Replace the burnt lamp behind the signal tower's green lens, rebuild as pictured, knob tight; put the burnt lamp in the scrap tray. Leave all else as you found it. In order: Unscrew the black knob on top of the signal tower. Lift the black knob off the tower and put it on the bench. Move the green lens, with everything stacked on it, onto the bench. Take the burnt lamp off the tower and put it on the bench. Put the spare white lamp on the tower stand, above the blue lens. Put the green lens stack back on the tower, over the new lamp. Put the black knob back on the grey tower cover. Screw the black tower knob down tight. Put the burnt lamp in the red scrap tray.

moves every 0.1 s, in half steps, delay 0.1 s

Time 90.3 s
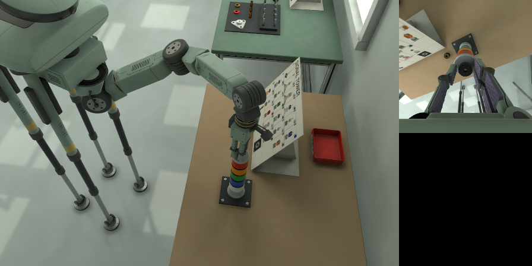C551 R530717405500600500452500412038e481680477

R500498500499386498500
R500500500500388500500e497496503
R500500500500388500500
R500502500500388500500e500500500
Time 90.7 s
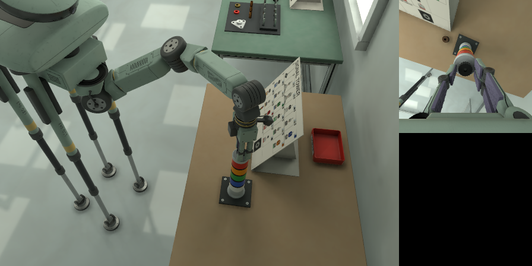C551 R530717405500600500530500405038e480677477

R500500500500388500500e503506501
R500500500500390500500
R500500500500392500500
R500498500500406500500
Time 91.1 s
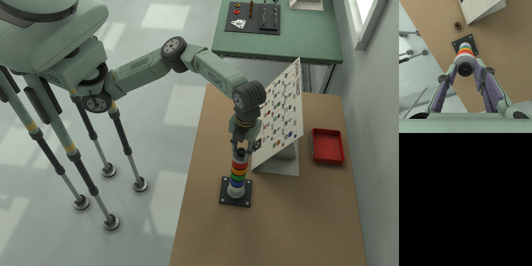C551 R530717405500600500589500455038e480677477

R500500500500432500486
R500500500500486500500
R500500500500540500500
R500500500500582500500
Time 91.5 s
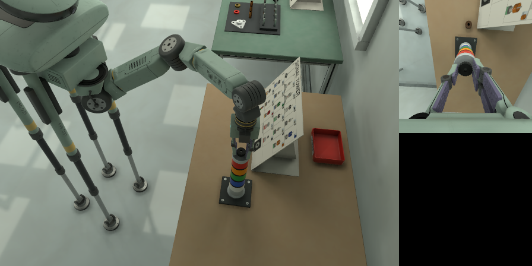C551 R530717405500600500599500484029e479675477

R503500501500604500500
R503500501500616500500
R503500501500618500494
R502500499500620500500
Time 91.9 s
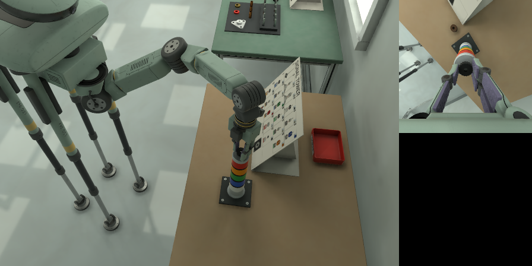C551 R530717405500600500562500422028e480678477

R502500499500616500500
R502500499498618501500
R502500499498618501500
R502500499500618500500
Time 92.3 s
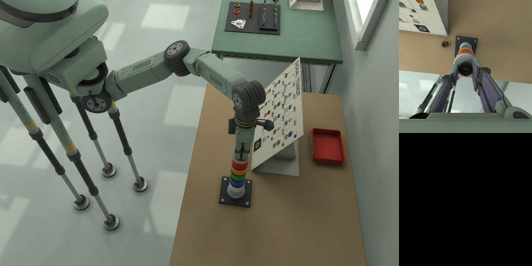C551 R530717405500600500474500403028e482682477

R502500499499618498500
R501500497498618501500
R501500497498616501500
R501500497498616501500
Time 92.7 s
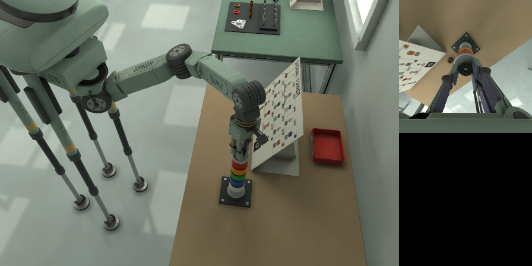C551 R530717405500600501416500445028e483684477

R499500498498618501500
R499500498500618500500
R499500498500618500500
R499500498498616501500
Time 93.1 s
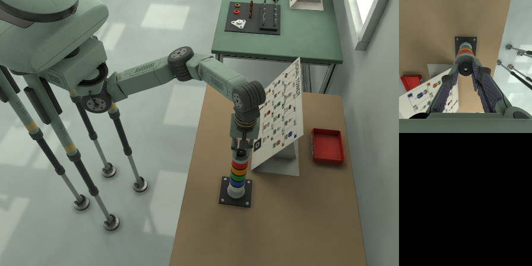C551 R530717405500600501404500526028e484687477

R499500498498616501500
R499500498500616500500e498498501
R497500499500616500500
R498500501500616500500
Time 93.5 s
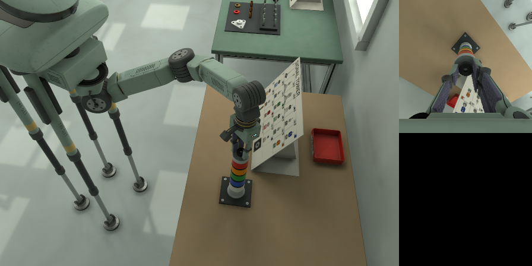C551 R530717405500600500454500589028e485688476

R498500501500618500500
R498500501500618500500
R498500501500612500500
R498500501500596500500
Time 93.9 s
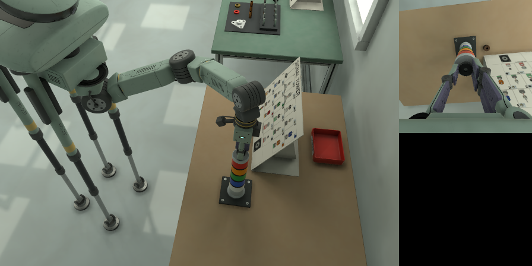C551 R530718405500600500535500594028e485689476

R500500500500578500500
R500500500500544500500
hold
hold
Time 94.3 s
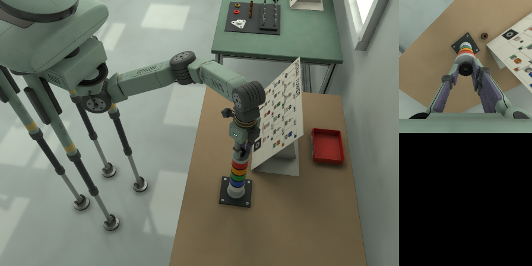C551 R530718405500600500573500568028e486691476

hold
R501500502500472500510
R501500502500440500500
R501500502500412500500
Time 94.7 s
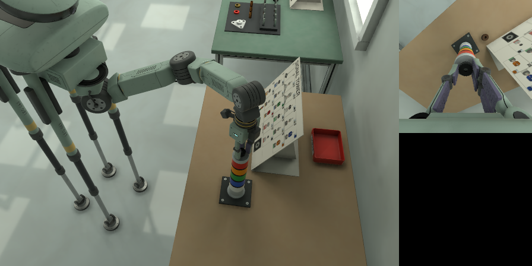C551 R530718405500600500564500577030e486691476

R500500500500394500500
R500500500500386500500
R500500500500382500500
R500500500500384500500
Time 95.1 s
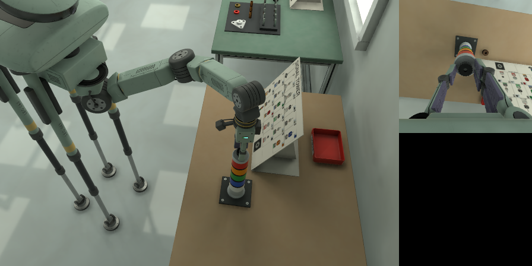C551 R530718405500600500495500600038e485689476

R500500500500382500500
R500498500500382500500
R500500500498384501500
R500500500500386500500
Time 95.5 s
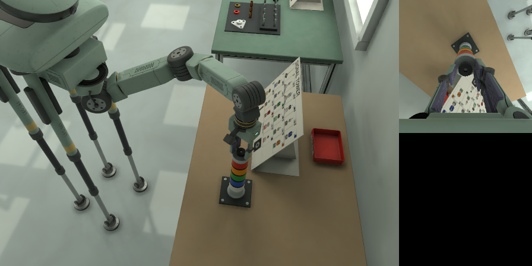C551 R530717405500600500422500563038e484686477

R500500500500384500500
R500500500500386500500
R500500500500386500500
R500500500500384500500
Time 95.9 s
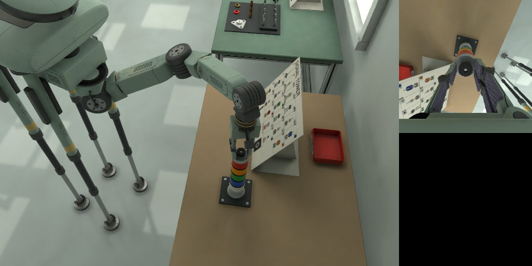C551 R530718405500600500401500484038e483684477

R500498500500386500500
R500500500500384500500
R500500500500384500500
R500500500500382500500
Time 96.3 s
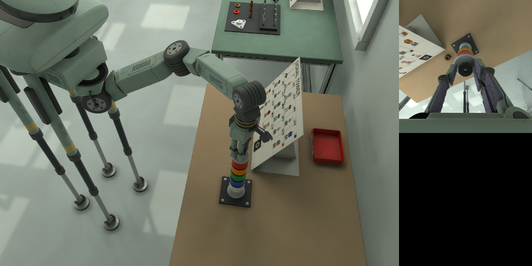C551 R530718405500600500445500417038e482681477

R500500500500384500500
R500500500500384500500
R500500500500386500500e497498503
R500500500500386500500
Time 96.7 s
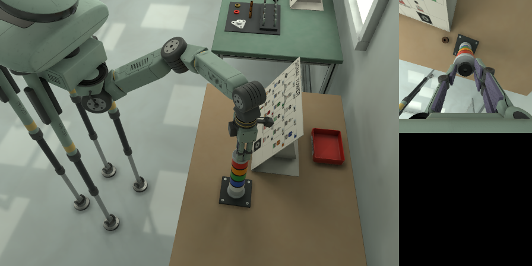C551 R530718405500600500525500403038e480678477

R500500500500384500500e498496501
R500498500500382500500e501502502
R500500500500384500500
R500502500500400500500
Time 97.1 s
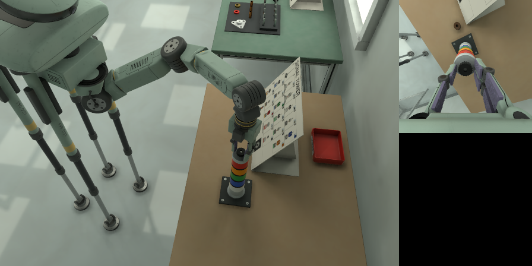C551 R530717405500600500588500453038e480677477

R500500500500428500486
R498498501500486500500
R500500500500540500500
R500500500500582500500
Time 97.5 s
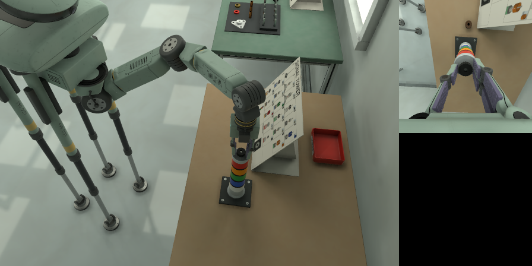C551 R530717405500600500599500484030e479676477

R500502500500606500500
R500502500500616500500
R500502500500616500494
R500502500500618500500
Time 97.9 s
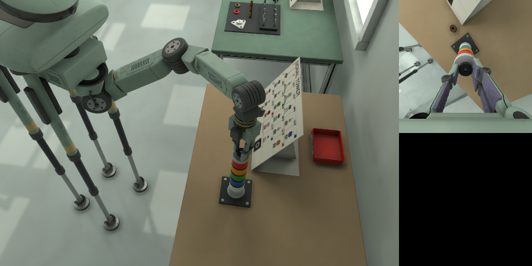C551 R530717405500600500562500421028e481679477

R500502500500616500500
R500502500500616500500
R500502500500616500500
R500502500500616500500
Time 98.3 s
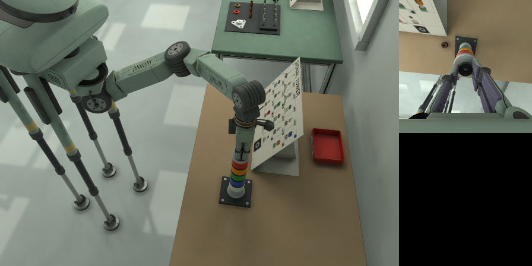C551 R530717405500600500483500401028e482682477

R500502500500618500500
R500502500500616500500
R500502500500616500500
R500502500500616500500
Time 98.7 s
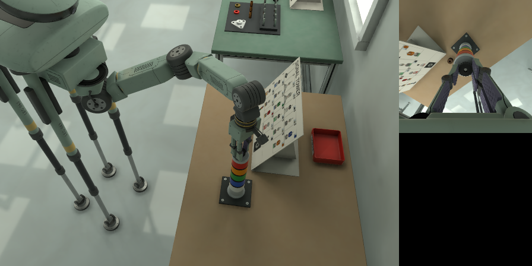C551 R530717405500600500416500446028e484685477

R500502500500618500500
R500502500500616500500
R500502500500616500500
R500502500500618500500
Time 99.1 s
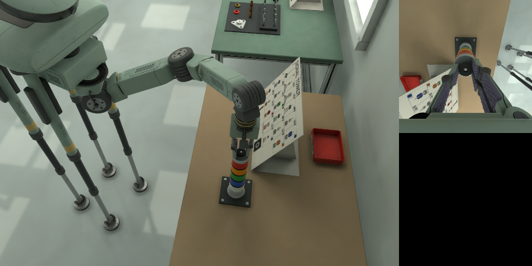C551 R530718405500600500404500527028e485688477

R500502500500614500500
R500502500500616500500e498494501
R500502500500616500500
R500502500500616500500
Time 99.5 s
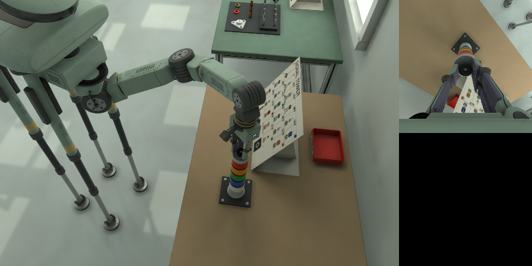C551 R530718405500600500455500589028e485688476

R500502500500616500500
R500502500500616500500
R500502500500614500500
R500502500500598500500
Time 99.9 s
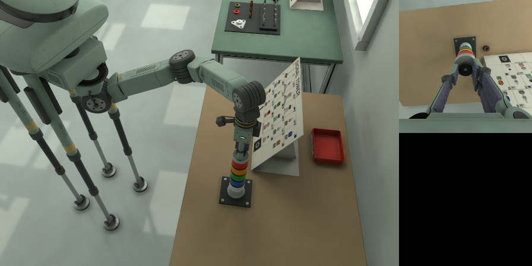C551 R530718405500600500536500593028e485690476

R500502500500576500500
R500502500500542500500
hold
R500502500500502500500
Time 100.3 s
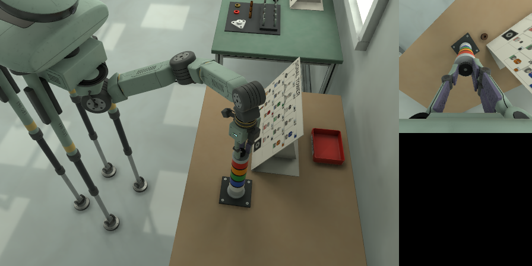C551 R530718405500600500573500568028e486691476

hold
R500502500500496500510
R500502500500472500500
R500500500500442500500
R500498500500412500500e492478506
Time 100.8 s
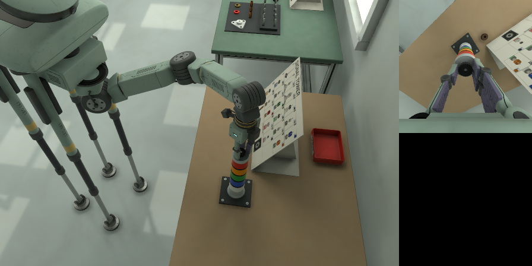C551 R530718405500600500569500573034e486691476

R500498500500396500500
R500500500500388500500e490476507
R500500500500384500500
R500500500500384500500
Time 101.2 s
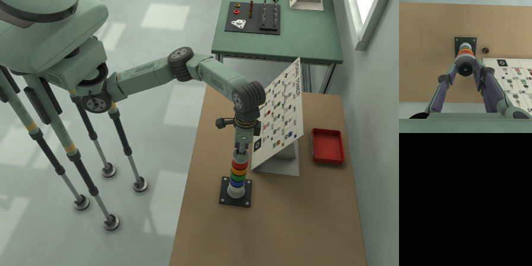C551 R530718405500600500505500600038e484686477

R500498500500382500500
R502500499500382500500
R503500501500382500500
R500500500499384498500e498496505
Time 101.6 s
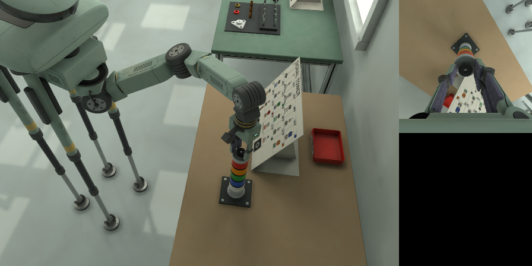C551 R530718405500600500429500571038e483683477

R498500501500384500500
R500500500500386500500
R500500500500384500500
R500500500500382500500
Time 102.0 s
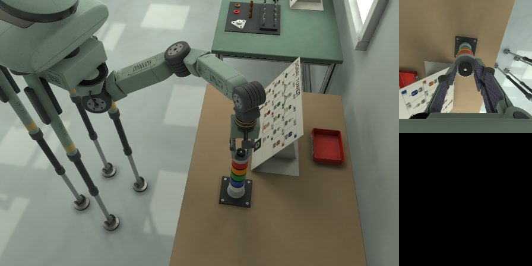C551 R530718405500600500400500496038e482682477

R500500500500382500500
R500500500500382500500
R500498500500384500500
R500500500500386500500
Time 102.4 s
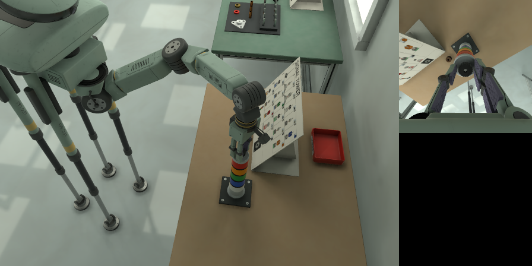C551 R530718405500600500437500422038e481678477

R500500500500386500500e500500500
R500500500500384500500e503508503
R500500500500382500500
R500500500500382500500e503504501
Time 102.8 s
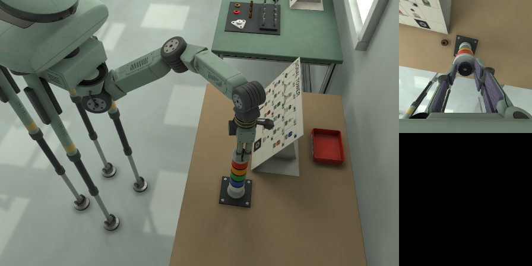C551 R530718405500600500514500401038e480678477

R500500500500386500500
R501502502500384500500
R500498500500384500500e502502499
R498498501500400500500
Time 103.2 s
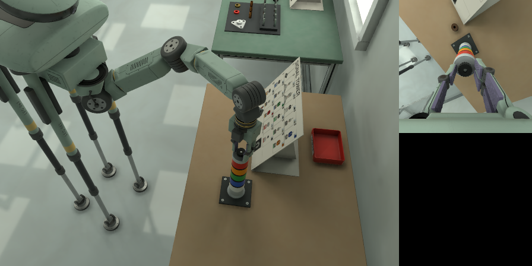C551 R530718405500600500583500444038e480677477

R500502500500428500486
R500500500500486500500
R499498498500540500500
R500500500500584500500
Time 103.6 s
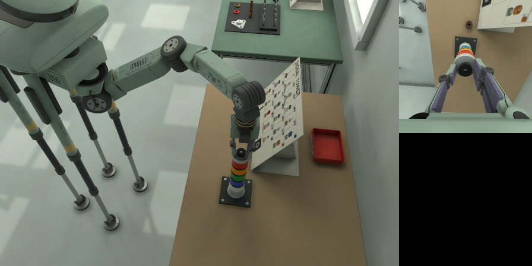C551 R530718405500600500599500488034e480677477

R502502499500606500500
R502502499500614500500
R502502499500616500494
R502502499500616500500
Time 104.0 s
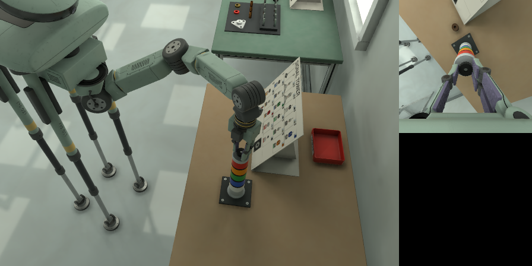C551 R530718405500600500569500428028e481680477

R502502499500614500500
R502502499500616500500
R502502499500616500500
R501502497500616500500
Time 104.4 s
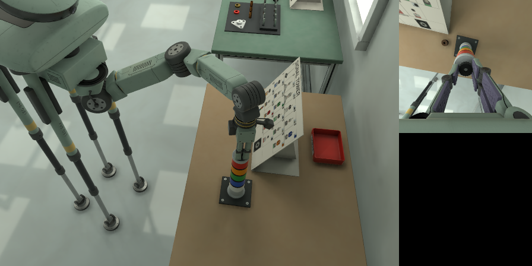C551 R530718405500600500493500400028e483683477

R499502498500616500500
R499502498500618500500
R499502498500618500500
R499502498500616500500
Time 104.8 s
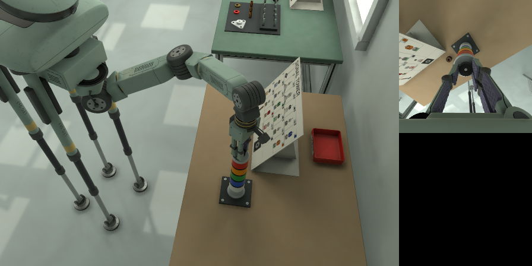C551 R530718405500600500416500446028e484686477

R499502498500618500500
R499502498500616500500
R500502500500616500500
R500502500500614500500e500500500
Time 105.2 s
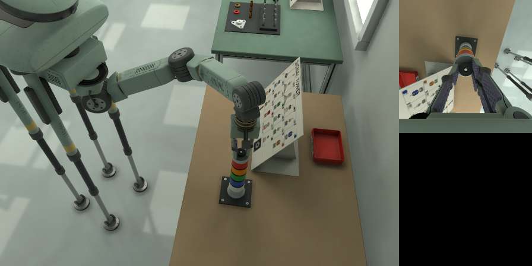C551 R530718405500600500402500517028e485688477

R500502500500618500500
R500502500500618500500
R500502500500618500500
R500502500500614500500
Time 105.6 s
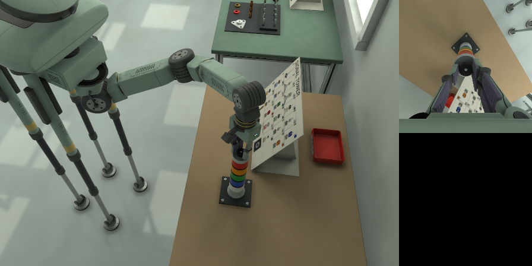C551 R530718405500600500447500585028e485689476

R500502500500618500500e497494503
R500502500500616500500e495486504
R500502500500614500500
R500502500500596500500
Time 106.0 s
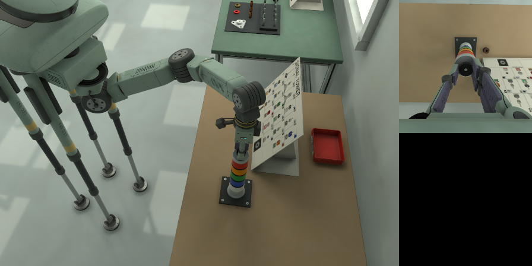C551 R530718405500600500527500596028e485688476

R501502502500574500500
R501502502500542500500
R501502502500516500500
hold
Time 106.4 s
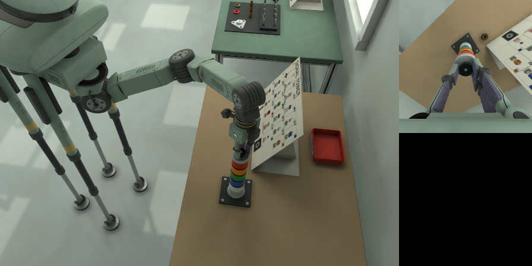C551 R530718405500600500573500569028e485689476

hold
R500502500500472500510
R500502500500440500500
R500500500500412500500
